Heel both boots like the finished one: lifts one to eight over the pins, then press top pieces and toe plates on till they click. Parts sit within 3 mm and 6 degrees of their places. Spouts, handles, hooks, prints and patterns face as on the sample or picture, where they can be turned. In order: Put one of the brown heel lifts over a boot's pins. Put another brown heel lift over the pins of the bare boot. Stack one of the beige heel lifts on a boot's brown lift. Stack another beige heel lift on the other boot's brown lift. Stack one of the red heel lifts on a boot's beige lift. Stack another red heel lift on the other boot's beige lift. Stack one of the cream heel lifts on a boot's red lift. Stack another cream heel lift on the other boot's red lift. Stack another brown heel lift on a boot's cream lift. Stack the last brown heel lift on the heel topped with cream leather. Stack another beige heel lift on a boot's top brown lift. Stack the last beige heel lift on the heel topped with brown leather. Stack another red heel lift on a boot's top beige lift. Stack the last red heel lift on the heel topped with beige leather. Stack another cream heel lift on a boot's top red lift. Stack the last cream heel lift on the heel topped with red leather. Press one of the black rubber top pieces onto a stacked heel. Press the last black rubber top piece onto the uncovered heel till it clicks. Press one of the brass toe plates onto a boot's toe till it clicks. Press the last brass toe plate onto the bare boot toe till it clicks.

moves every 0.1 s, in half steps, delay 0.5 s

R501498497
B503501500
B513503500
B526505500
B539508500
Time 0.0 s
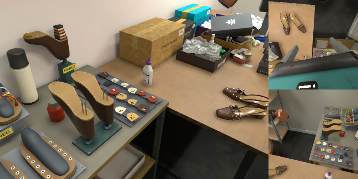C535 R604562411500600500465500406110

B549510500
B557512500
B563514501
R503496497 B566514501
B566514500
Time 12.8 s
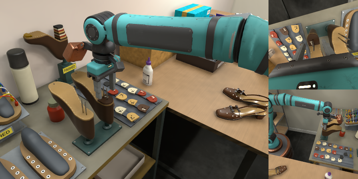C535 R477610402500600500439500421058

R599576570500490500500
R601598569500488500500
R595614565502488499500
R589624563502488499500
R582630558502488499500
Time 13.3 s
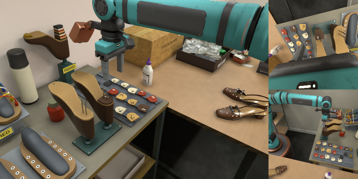C535 R486597408500600500441500419061

R575632550500488500500
R559626539
R545614528500494500500
R530586517
R517560508502498499500
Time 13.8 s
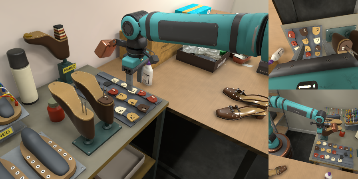C535 R505618422500600500448500415061

R507532501
hold
hold
hold
hold
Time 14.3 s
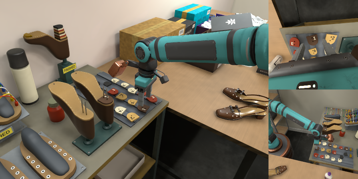C535 R515642430500600499452499412061

R500502500
R500510500
R500524500
R501532497
R501532497
R501526497
R501516497
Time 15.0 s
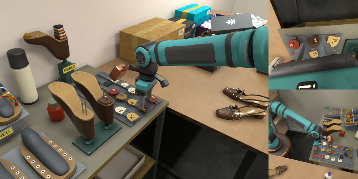C535 R515645430500600500452500412061

R501508497500500500475
R501502497
hold
hold
hold
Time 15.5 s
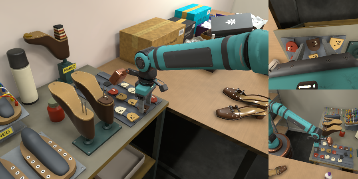C535 R515651430500600500452500412061

R502486499
R501470497
R499438498501494502500
R498408495501484502500
R494378492500460500500
R487362486500436500500
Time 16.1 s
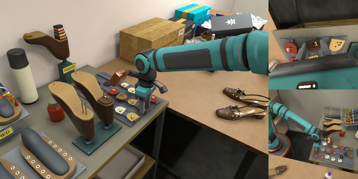C535 R515652430500600500452500412045

R481364482500416500500
R477374477500406500500
R473386473500400500500
R469396470500398500500
R463402466499398498500
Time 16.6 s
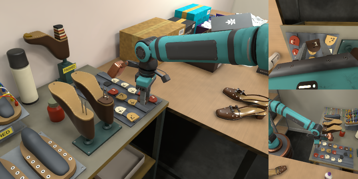C535 R515637429500600500463500407045

R459408461499398498500
R451414454499398498500
R445420450500398500500
R438428444498398501500
R435436441498400501500
